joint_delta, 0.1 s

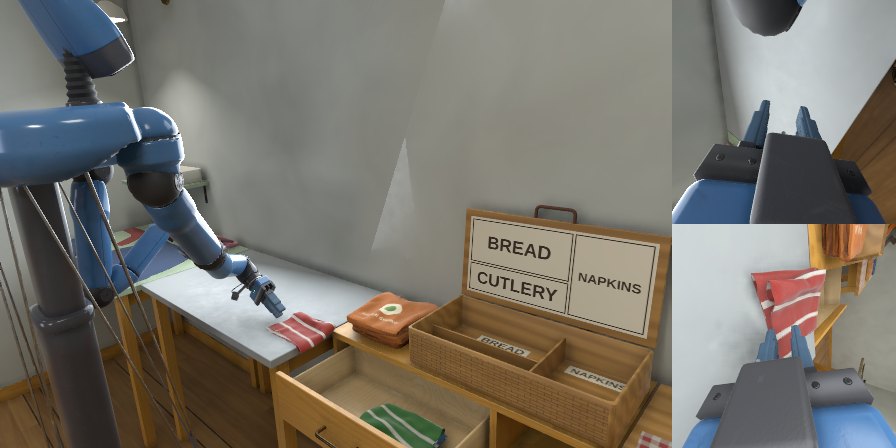R joints -42 38 31 -42 -103 42, 501 -31 841, 9 -80 -60, 0 -60 80, 22. L joints 13 -15 139 7 -90 -101, 426 267 980, 56 0 -83, -83 0 -56, 40. Torso joints 715. Base. Camera -356 -1269 1547, 66 71 -27, 72 -69 -7

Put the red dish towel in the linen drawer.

R506467582501477466503 L499500501499500501500 B500500500
